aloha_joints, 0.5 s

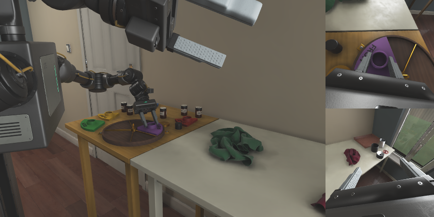R joints 21 131 2 140 -58 -23 -39, 431 -527 1238, 83 -41 -38, -23 -87 43, 110. L joints 50 55 -47 109 -67 8 -125, 495 226 865, 13 -71 -70, -98 -18 0, 47. Torso joints 674. Camera 280 -780 1237, 25 93 -28, 96 -27 -2
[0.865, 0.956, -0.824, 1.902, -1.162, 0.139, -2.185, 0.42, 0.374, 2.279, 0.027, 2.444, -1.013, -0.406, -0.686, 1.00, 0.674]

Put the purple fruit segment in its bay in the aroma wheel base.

[0.860, 0.955, -0.826, 1.898, -1.158, 0.137, -2.192, 0.57, 0.374, 2.279, 0.027, 2.444, -1.013, -0.406, -0.686, 1.00, 0.674]
